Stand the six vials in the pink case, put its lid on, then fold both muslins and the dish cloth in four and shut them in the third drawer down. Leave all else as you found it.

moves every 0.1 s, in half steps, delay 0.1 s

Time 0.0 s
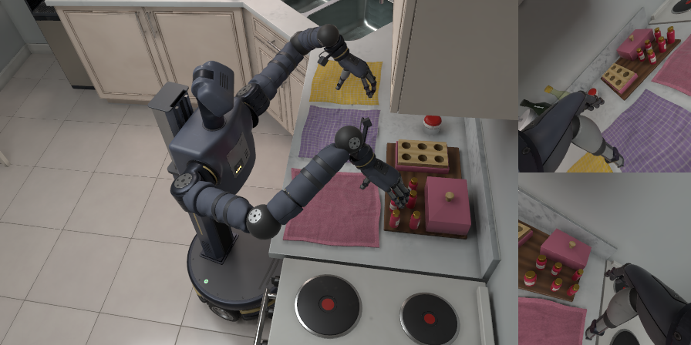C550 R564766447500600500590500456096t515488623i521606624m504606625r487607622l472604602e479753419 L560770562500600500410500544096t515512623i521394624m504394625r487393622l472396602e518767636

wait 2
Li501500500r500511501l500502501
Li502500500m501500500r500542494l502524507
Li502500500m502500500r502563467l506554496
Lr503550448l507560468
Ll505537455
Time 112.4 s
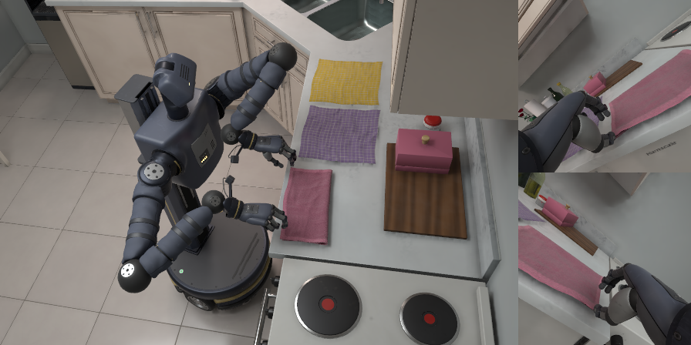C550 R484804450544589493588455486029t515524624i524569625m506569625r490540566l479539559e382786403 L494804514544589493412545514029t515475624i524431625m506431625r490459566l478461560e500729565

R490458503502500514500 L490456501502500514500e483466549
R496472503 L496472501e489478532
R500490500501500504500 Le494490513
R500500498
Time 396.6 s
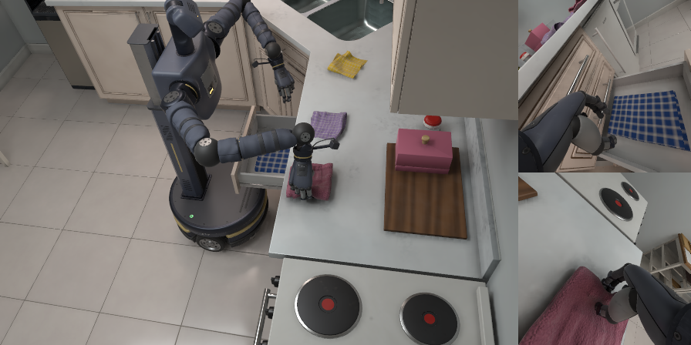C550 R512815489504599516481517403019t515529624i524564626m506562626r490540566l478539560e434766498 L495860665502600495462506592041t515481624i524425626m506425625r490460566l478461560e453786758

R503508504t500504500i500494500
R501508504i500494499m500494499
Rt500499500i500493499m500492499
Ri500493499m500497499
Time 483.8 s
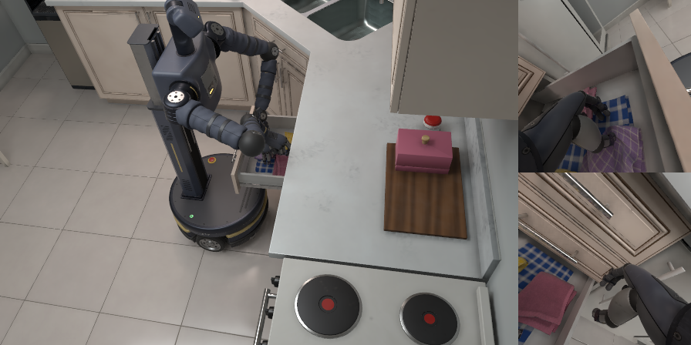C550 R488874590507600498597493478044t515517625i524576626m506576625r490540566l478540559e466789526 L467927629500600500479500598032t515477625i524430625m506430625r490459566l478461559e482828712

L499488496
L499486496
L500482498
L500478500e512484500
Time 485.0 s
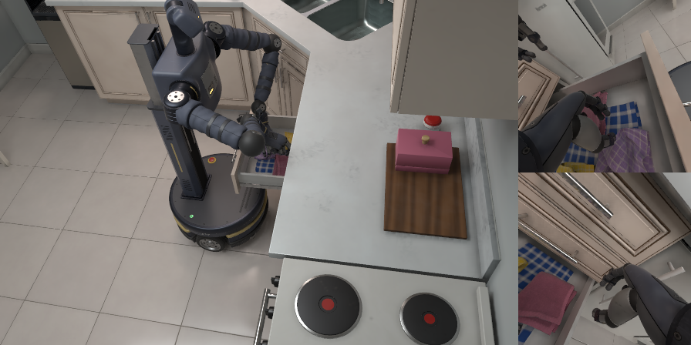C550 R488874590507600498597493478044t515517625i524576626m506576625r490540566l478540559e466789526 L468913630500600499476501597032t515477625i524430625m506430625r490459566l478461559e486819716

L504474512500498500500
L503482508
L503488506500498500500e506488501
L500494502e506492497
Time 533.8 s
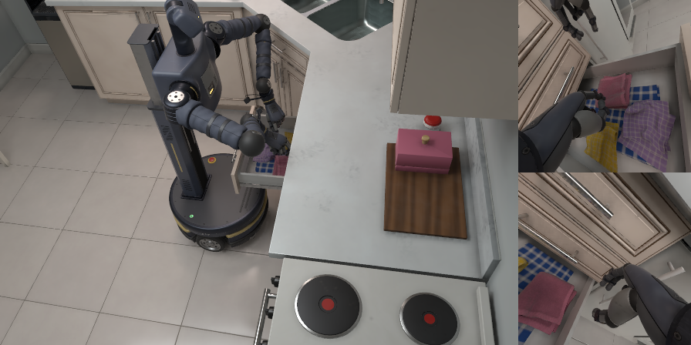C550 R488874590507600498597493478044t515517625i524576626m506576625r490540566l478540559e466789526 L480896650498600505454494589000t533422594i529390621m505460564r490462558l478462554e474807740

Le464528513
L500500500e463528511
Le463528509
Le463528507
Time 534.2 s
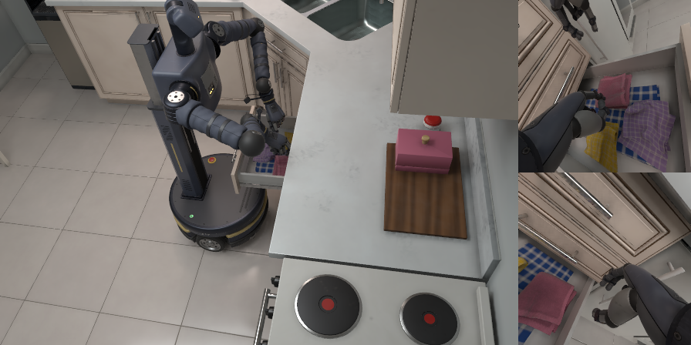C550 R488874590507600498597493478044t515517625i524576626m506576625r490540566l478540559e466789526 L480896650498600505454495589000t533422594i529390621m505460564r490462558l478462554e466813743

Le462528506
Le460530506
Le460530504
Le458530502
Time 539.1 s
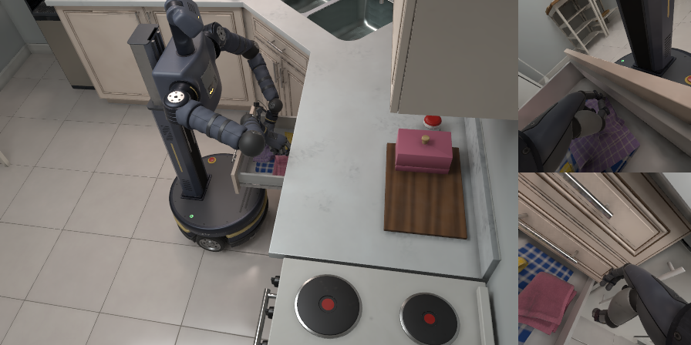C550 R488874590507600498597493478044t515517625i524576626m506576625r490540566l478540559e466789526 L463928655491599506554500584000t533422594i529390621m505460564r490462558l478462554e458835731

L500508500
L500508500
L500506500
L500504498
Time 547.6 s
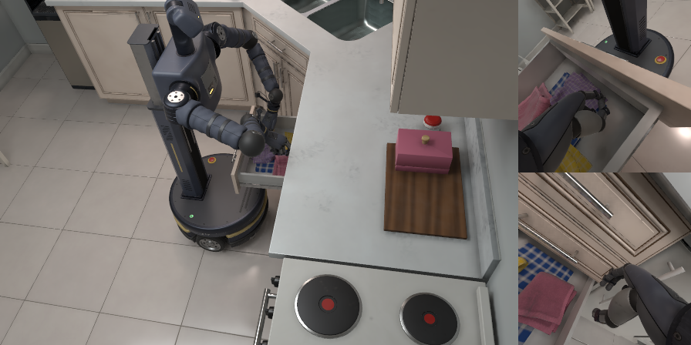C550 R488874590507600498597493478044t515517625i524576626m506576625r490540566l478540559e466789526 L470928678504597525553477582000t533422594i529390621m505460564r490462558l478462554e457827739

L500502500
L500504500
L500504500
L500504500
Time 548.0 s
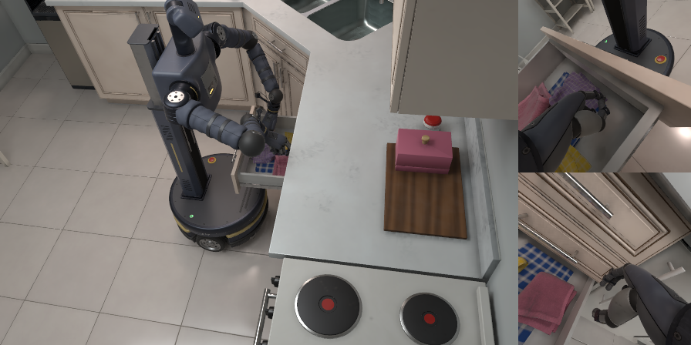C550 R488874590507600498597493478044t515517625i524576626m506576625r490540566l478540559e466789526 L470928678504597525553477582000t533422594i529390621m505460564r490462558l478462554e457827739

hold
L500504500
L500506500
hold
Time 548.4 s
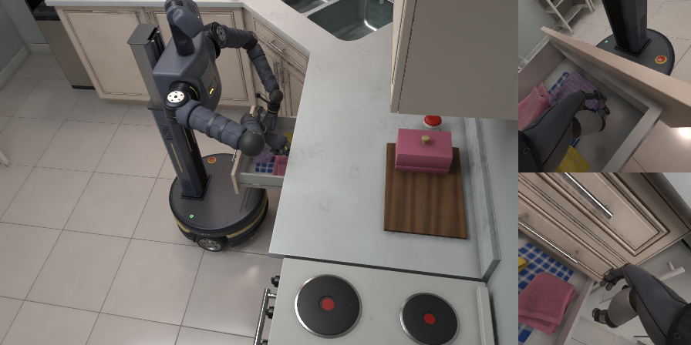C550 R488874590507600498597493478044t515517625i524576626m506576625r490540566l478540559e466789526 L471929678503597524553478582000t533422594i529391621m505460564r490462558l478462554e457827739

L500500500i499499500
hold
hold
L500500500
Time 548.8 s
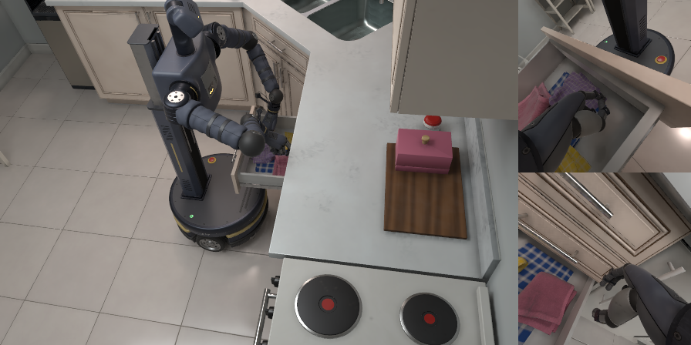C550 R488874590507600498597493478044t515517625i524576626m506576625r490540566l478540559e466789526 L470929678503597524553478582000t533422594i529390621m505460564r490462558l478462554e457827739

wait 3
L500500498
L499500494
L499502492
L497502492i499501499
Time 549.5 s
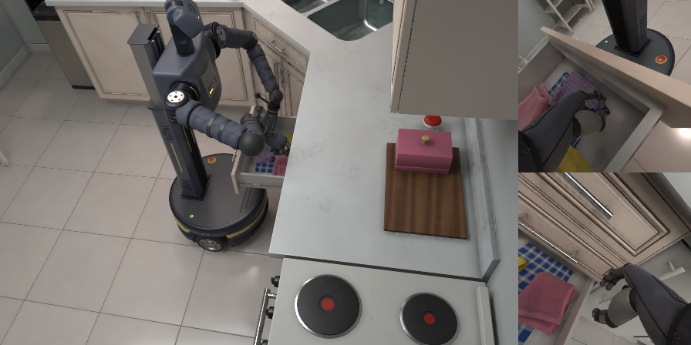C550 R488874590507600498597493478044t515517625i524576626m506576625r490540566l478540559e466789526 L470929678504597525553477582000t533422594i529390621m505460564r490462558l478462554e457828739

L497500492
L497502492
L499500492i500499500
L499500492i500501501
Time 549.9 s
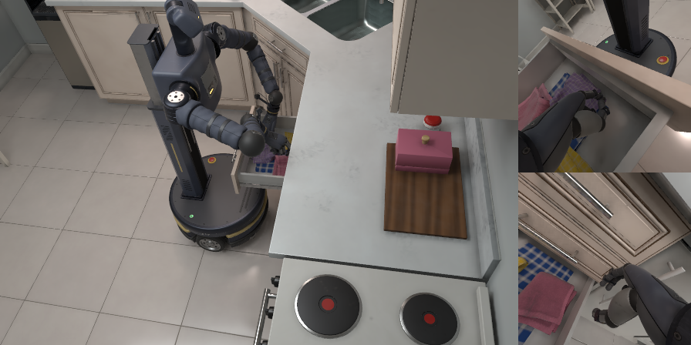C550 R488874590507600498597493478044t515517625i524576626m506576625r490540566l478540559e466789526 L470929676504597525553477582000t533422594i528391621m505460564r490462558l478462554e457828738

L499500492i501500501
L499500494i500501501
L499502494i500499500
hold
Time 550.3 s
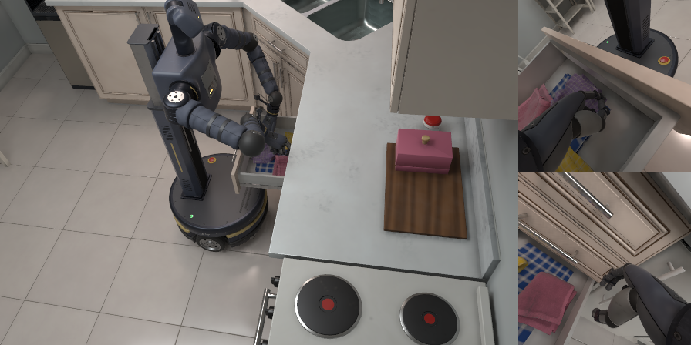C550 R488874590507600498597493478044t515517625i524576626m506576625r490540566l478540559e466789526 L470929674504597525553477582000t533422594i529391622m505460564r490462558l478462554e458829737

L497502496i500498499
hold
hold
Li500499500
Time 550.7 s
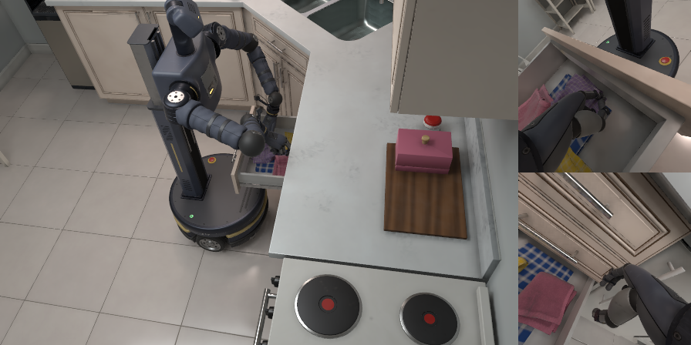C550 R488874590507600498597493478044t515517625i524576626m506576625r490540566l478540559e466789526 L469929673503597524553477582000t533422594i529390621m505460564r490462558l478462554e458829737

hold
L500498502
L500488502
L500476500
L502462498i500501500
L502454498498496500500
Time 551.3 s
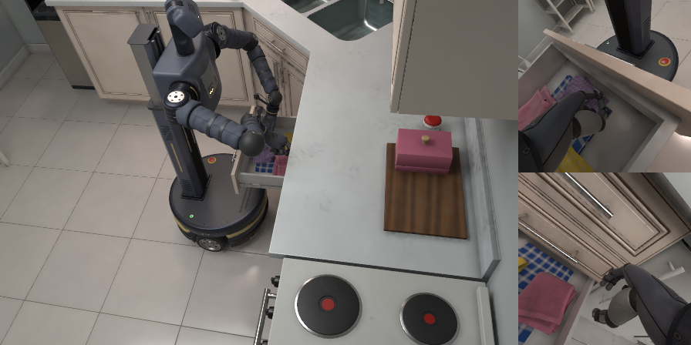C550 R488874590507600498597493478044t515517625i524576626m506576625r490540566l478540559e466789526 L469926674504597525553477582000t533422594i529389621m505460564r490462558l478462554e458828738

L503454495496486501500
L505458493494476499500
L507464493492472499500
L507466493490472499500
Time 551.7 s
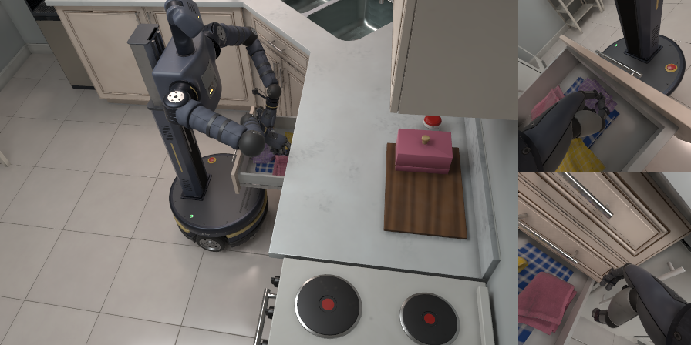C550 R488874590507600498597493478044t515517625i524576626m506576625r490540566l478540559e466789526 L470917673502597522544479587000t533422594i529390621m505460564r490462558l478462554e457823743

L507466491490472499500
L507464491490472499500
L505466491492472499500
L507466491492470499500
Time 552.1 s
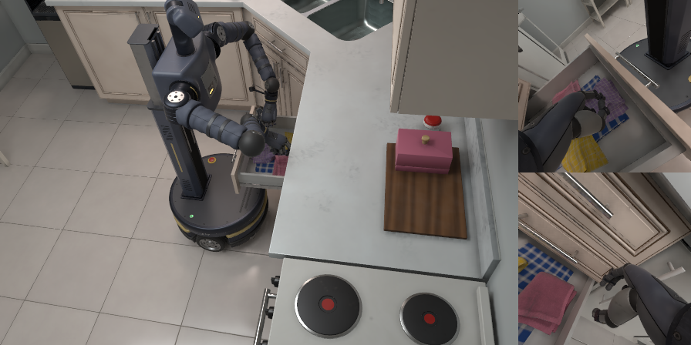C550 R488874590507600498597493478044t515517625i524577626m506576625r490540566l478540559e466789526 L471909670498599515525486596000t533422594i529390621m505460564r490462558l478462554e454818748

L505466491490472499500
L507466491490472497500
L505468491492472497500
L505468491492472497500
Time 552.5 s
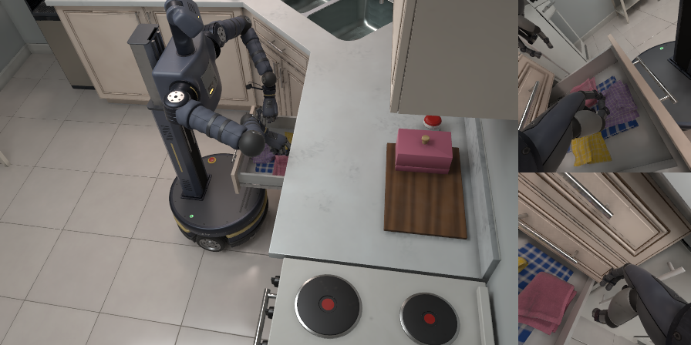C550 R488874590507600498597493478044t515517625i524576626m506576625r490540566l478540559e466789526 L473902668497600508504493600000t533422594i529390621m505460564r490462558l478462554e451812752

L505472491492472497500
L506474489491472495500
L504474489491472495500
L504472489491472495500
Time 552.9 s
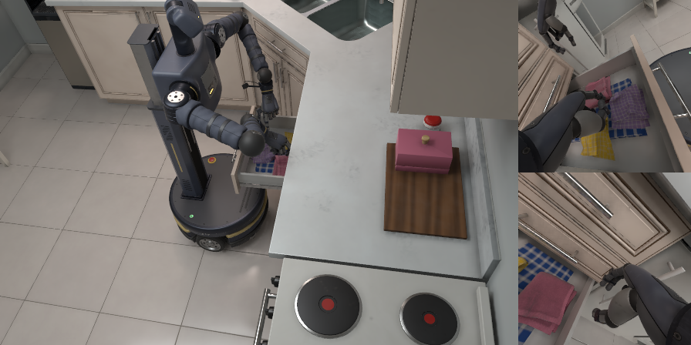C550 R488874590507600498597493478044t515517625i524576626m506576625r490540566l478540559e466789526 L474895666498600501482499598000t533422594i529390621m505460564r490462558l478462554e447809754

L504474487493472495500
L504476487493470495500
L506474489491470495500
L506474489491472495500
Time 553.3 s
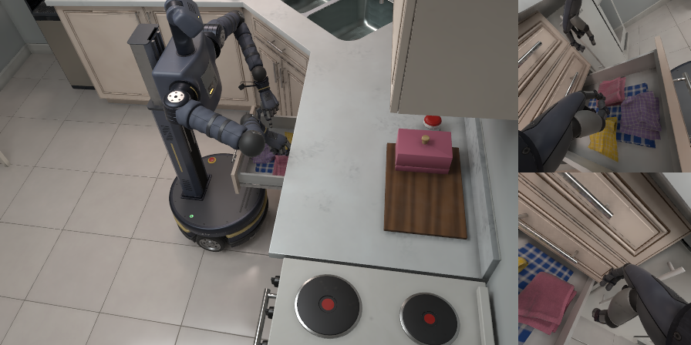C550 R488874590507600498597493478044t515517625i524576626m506576625r490540566l478540559e466789526 L475890663503600495462506592000t533422594i529390621m505460564r490462558l478462554e442808756

L504474487491472495500
L504474489493472495500
L505476491493474495500
L503482492493478495500
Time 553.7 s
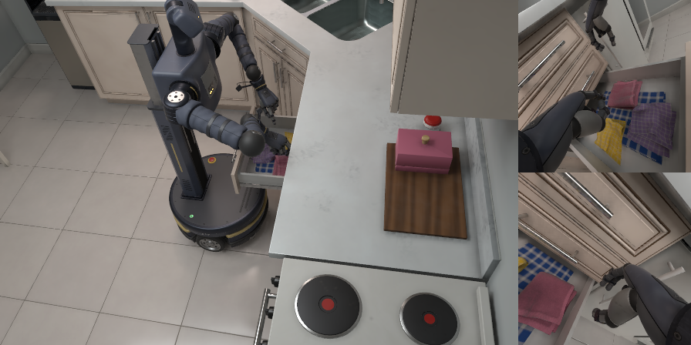C550 R488874590507600498597493478044t515517625i524576626m506576625r490540566l478540559e466789526 L476884661508599490444513582000t533422594i529390621m505460564r490462558l478462554e434811757

L501488494495484497500
L501490496498490498500
hold
hold
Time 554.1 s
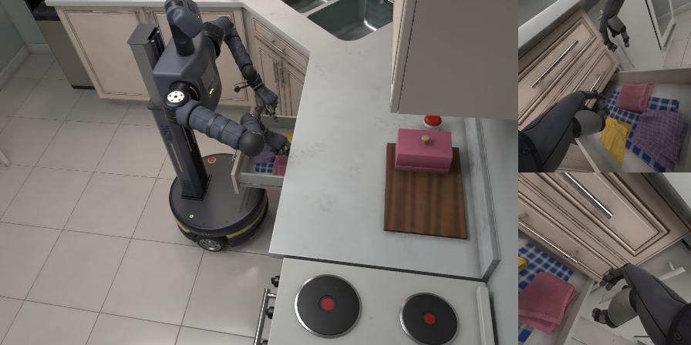C550 R488874590507600498597493478044t515517625i524576626m506576625r490540566l478540559e466789526 L477881659511599487434517573000t533422594i529390621m505460564r490462558l478462554e428815756

L500500500
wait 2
Lt500507508i499501501m500501504
Lt497528525i497502502m500502522r500500501
Lt491558531i496503502m500474552r500499503l500500502
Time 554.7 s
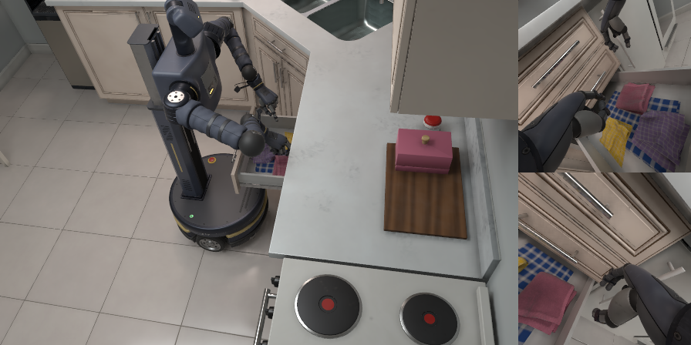C550 R488874590507600498597493478044t515517625i524576626m506576625r490540566l478540559e466789526 L477880659512598487434517573000t533426599i528390622m505461567r490462558l478462554e428815756

Lt487574521i496503502m501440554r500498506l501500503
Lt485563504m501441534
Lt490537496m501461508
Lm500482499r500500502l500500501
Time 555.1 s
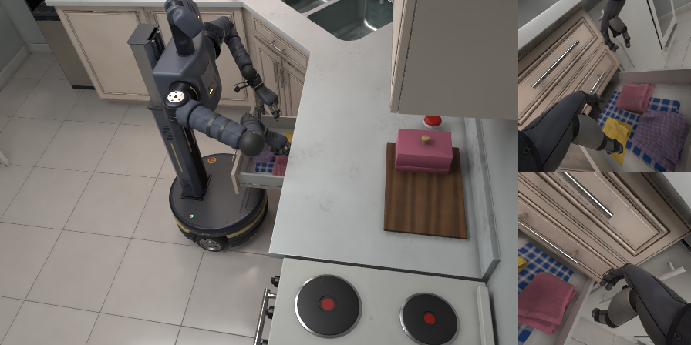C550 R488874590507600498597493478044t515517625i524576626m506576625r490540566l478540559e466789526 L477880659512598487434517573088t518503625i524393624m506406626r490461564l479462557e428815756

Lm500491500r500499502l500499501
Lt499493501i500507501m500504500l500499502
L490502499497496496500t500484501i500516501m500512500
L478502499495492495500t500485501i500515501e459510496
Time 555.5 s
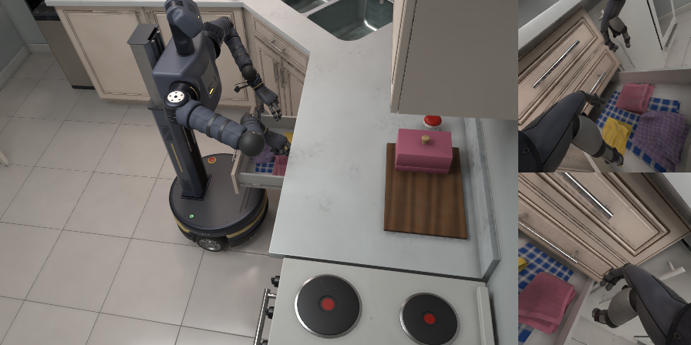C550 R488874590507600498597493478044t515517625i524576626m506576625r490540566l478540559e466789526 L477880659512598487434518573093t515507624i524399625m506399625r490460566l479462559e428815756

L463502497493486493500t500488500i500512500m500512500e430516492
L453502497492482489500t500488500i500513500m500512500e396520481
L447502498492480487500t500486500i500512500m500512500e368518469
L447502500490478487500t500488500i500512500m500512500e354510455
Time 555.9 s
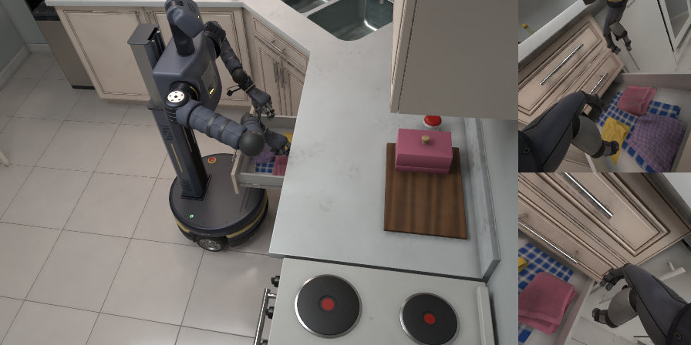C550 R488874590507600498597493478044t515517625i524576626m506576625r490540566l478540559e466789526 L469881658520597484428526564058t515489625i524418625m506415625r490460566l479461559e413818753

L449504499490478487500t500491500i500505500m500512500
L449504499492480487500t500498500i500505500m500505500
L457504498492484489500t500498500i500503500m500504500
L465506499495486493500t500493498i500505499m500504499r500500499e400480424
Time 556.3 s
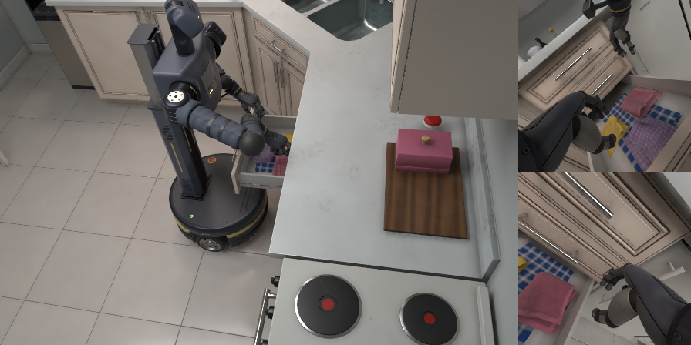C550 R488874590507600498597493478044t515517625i524577626m506576625r490540566l478540559e466789526 L458881658531593481422537550038t515480625i524426625m506426625r490460566l479461559e381818740

L472508500497488494500t500499500i500501500m500502500r499500500e440482452
L474508500497490494500t501492498i499505499m500504499r500500499l500499499e473484482
L469510496497488492500t500502501i500499501m500499501r500500501l501500500e499488508
L467510495495486491500e510494515
